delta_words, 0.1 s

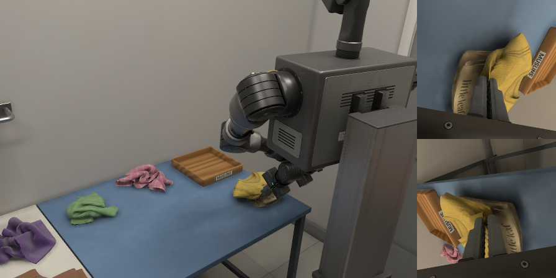R 359 877 1506, -49 77 41, 47 62 -62, 6. L 264 877 1426, -32 77 55, -53 -62 57, 3. Base. Camera 1755, 2 41 91, 100 -4 0

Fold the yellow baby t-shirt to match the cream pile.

R left 6 up 15 away 7 tipnear 1 open 1 L left 6 up 15 away 7 tipnear 1 tipright 1 close 2 B500500500
